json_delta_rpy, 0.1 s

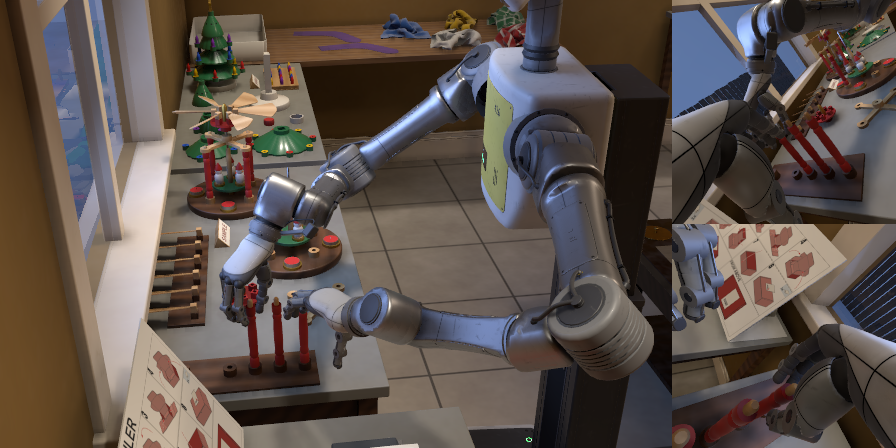R 607 146 148, 0 0 -100, 70 71 0, 30, tips 15 27 134, 26 74 136, 7 74 135, -11 44 71. L 473 262 173, 27 -32 -91, -58 70 -42, 104, tips 9 10 133, 25 -112 135, 6 -113 135, -11 -113 131. Base. Camera 468 1440 1015, -2 -89 -47, -100 3 -2

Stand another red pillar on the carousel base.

{"right": {"position": {"x": 0.2, "y": -0.1, "z": -5.6}}}
